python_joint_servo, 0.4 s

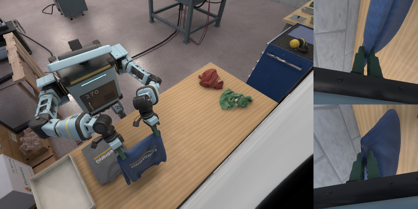R joints 114 19 -92 73 -103 78 -35, 631 -100 407, 53 1 -85, -85 -1 -53, 7. L joints 92 14 -55 73 47 -98 -46, 633 112 402, 53 1 -85, -85 0 -53, 7. Torso joints 514. Base. Camera 971 -111 1207, -50 34 -80, 60 80 -3
right.servo_j([1.983, 0.334, -1.610, 1.278, -1.794, 1.359, -0.604])
right.gripper.move(0.007)
left.servo_j([1.602, 0.245, -0.960, 1.282, 0.819, -1.719, -0.797])
left.gripper.move(0.007)
torso.move(0.514)
base.move(0.000, 0.000, 0.000)

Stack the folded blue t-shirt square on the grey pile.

right.servo_j([1.983, 0.331, -1.610, 1.275, -1.795, 1.359, -0.607])
right.gripper.move(0.004)
left.servo_j([1.601, 0.247, -0.959, 1.282, 0.819, -1.717, -0.796])
left.gripper.move(0.005)
base.move(-0.011, -0.065, 0.012)
